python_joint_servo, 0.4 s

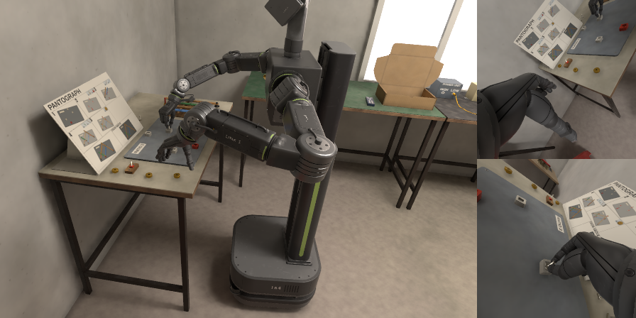R joints 72 51 -93 86 105 -35 -34, 563 -179 39, 2 9 -100, 56 83 9, 0, tips 13 32 104, 13 47 105, 5 37 59, -8 34 52, -18 33 47. L joints 128 104 -121 124 91 -63 -8, 398 372 193, 0 0 -100, -87 50 0, 81, tips 13 10 103, 18 -89 104, 3 -90 105, -11 -90 102, -24 -88 86. Torso joints 665. Base. Camera 216 1159 699, 0 -85 -52, -100 -4 6
right.servo_j([1.264, 0.881, -1.625, 1.501, 1.825, -0.610, -0.590])
right.gripper.move(0.000)
right.move_thumb(0.013, 0.032, 0.104)
right.move_index(0.013, 0.047, 0.105)
right.move_middle(0.005, 0.037, 0.059)
right.move_ring(-0.008, 0.034, 0.052)
right.move_little(-0.018, 0.033, 0.047)
left.servo_j([2.225, 1.807, -2.108, 2.168, 1.594, -1.094, -0.140])
left.gripper.move(0.081)
left.move_thumb(0.013, 0.010, 0.103)
left.move_index(0.018, -0.089, 0.104)
left.move_middle(0.003, -0.090, 0.105)
left.move_ring(-0.011, -0.090, 0.102)
left.move_little(-0.024, -0.088, 0.086)
torso.move(0.665)
base.move(0.000, 0.000, 0.000)

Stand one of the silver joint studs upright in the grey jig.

right.gripper.move(0.001)
right.move_thumb(0.013, 0.029, 0.104)
right.move_index(0.013, 0.050, 0.105)
right.move_middle(0.005, 0.036, 0.060)
right.move_ring(-0.009, 0.035, 0.052)
right.move_little(-0.018, 0.033, 0.048)
